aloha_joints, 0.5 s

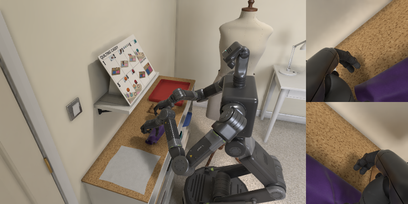R joints 44 25 -50 116 14 -96 54, 484 -88 62, 8 0 -100, 100 0 8, 66, tips 15 6 124, 24 87 126, 6 87 125, -10 41 66, -21 39 59. L joints 43 30 -46 117 18 -92 52, 495 125 63, 8 0 -100, -100 0 -8, 66, tips 15 -6 124, 24 -87 126, 6 -87 125, -10 -40 66, -22 -39 59. Torso joints 251. Base. Camera 124 1058 961, 29 -79 -55, -94 -33 -3
[0.745, 0.519, -0.804, 2.035, 0.310, -1.604, 0.900, 0.69, 0.015, -0.006, 0.124, 0.024, -0.087, 0.126, 0.006, -0.087, 0.125, -0.010, -0.040, 0.066, -0.022, -0.039, 0.059, 0.764, 0.431, -0.867, 2.033, 0.249, -1.668, 0.943, 0.69, 0.015, 0.006, 0.124, 0.024, 0.087, 0.126, 0.006, 0.087, 0.125, -0.010, 0.041, 0.066, -0.021, 0.039, 0.059, 0.251, 0.000, 0.000, 0.000]

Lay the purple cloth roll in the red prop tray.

[0.715, 0.516, -0.835, 1.954, 0.328, -1.547, 0.901, 0.69, 0.015, -0.006, 0.124, 0.024, -0.087, 0.125, 0.006, -0.087, 0.125, -0.010, -0.040, 0.066, -0.021, -0.039, 0.059, 0.715, 0.428, -0.878, 1.959, 0.260, -1.609, 0.935, 0.69, 0.015, 0.007, 0.125, 0.023, 0.087, 0.126, 0.006, 0.087, 0.125, -0.010, 0.041, 0.066, -0.021, 0.039, 0.059, 0.251, 0.000, 0.000, 0.000]
